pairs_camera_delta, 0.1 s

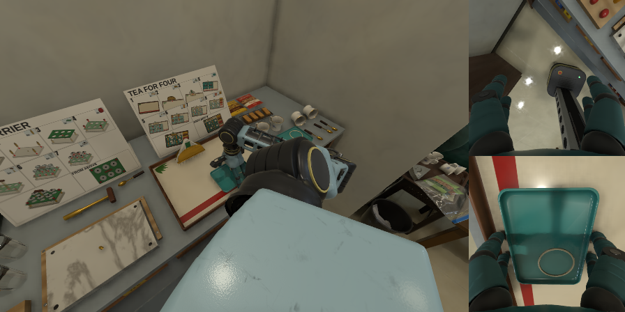R -6 69 710, 1 67 74, -61 -59 54, 112, tips 19 -69 129, 19 70 128, -19 70 129, -19 -69 129. L -403 440 102, 0 66 75, 18 -74 65, 112, tips 19 66 131, 19 -66 131, -19 -66 131, -19 66 131. Base. Head -67 49. Camera 1399, 0 -66 -75

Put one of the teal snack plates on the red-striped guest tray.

R: position x=-1 y=-6 z=-5 rotation rx=-4.5 ry=+2.7 rz=-2.3 thumb thumb_x=+0 thumb_y=+0 thumb_z=+0 index index_x=+0 index_y=+0 index_z=+0 middle middle_x=+0 middle_y=-1 middle_z=+0 ring ring_x=+0 ring_y=+0 ring_z=+0 | L: position x=+0 y=+0 z=+0 | base forward=+0 left=+0 turn_left=+0.0
